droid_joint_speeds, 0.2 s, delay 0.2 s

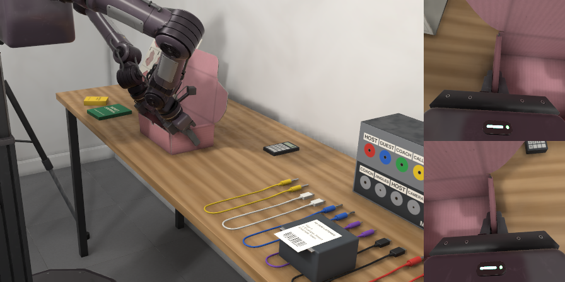R joints 61 43 -113 103 -14 -54 119, 463 -148 832, 58 -1 -81, -1 -100 0, 10. L joints 65 28 -116 96 -30 -55 139, 466 77 827, 56 0 -83, 0 -100 0, 9. Torso joints 844. Base. Camera -318 -1491 1446, 50 79 -37, 85 -53 1

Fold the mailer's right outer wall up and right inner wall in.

[-0.04, -0.03, 0.00, -0.10, 0.02, 0.08, -0.03, 0.92, 0.00, 0.00, 0.01, -0.01, -0.01, 0.01, 0.00, 0.99, -0.001, 0.000, 0.000, 0.00]
